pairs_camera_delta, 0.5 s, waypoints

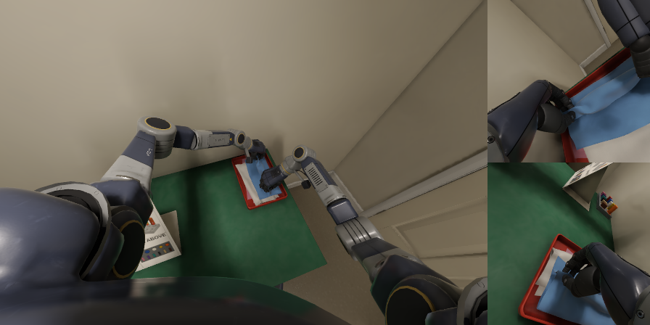R 122 123 760, 0 56 83, -97 20 -14, 0, tips 15 43 122, 21 57 124, 4 58 124, -12 54 121, -28 56 109. L 68 -22 857, -3 49 87, -94 29 -20, 0, tips 17 -45 122, 21 -59 124, 4 -59 125, -12 -56 122, -28 -58 109. Base. Head 12 56. Camera 758, 0 -56 -83

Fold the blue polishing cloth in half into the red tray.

R: position x=-14 y=+7 z=+2 rotation rx=+0.1 ry=+0.0 rz=+0.0 thumb thumb_x=+2 thumb_y=+13 thumb_z=-6 index index_x=-1 index_y=-7 index_z=-3 middle middle_x=+0 middle_y=-4 middle_z=-2 ring ring_x=+0 ring_y=+1 ring_z=+0 little little_x=+0 little_y=+0 little_z=+0 | L: position x=-14 y=+6 z=+1 thumb thumb_x=+1 thumb_y=-12 thumb_z=-5 index index_x=+0 index_y=+8 index_z=-3 middle middle_x=+0 middle_y=+5 middle_z=-2 ring ring_x=+0 ring_y=+0 ring_z=+0 little little_x=+0 little_y=+0 little_z=+0 | base forward=+0 left=+0 turn_left=+0.0
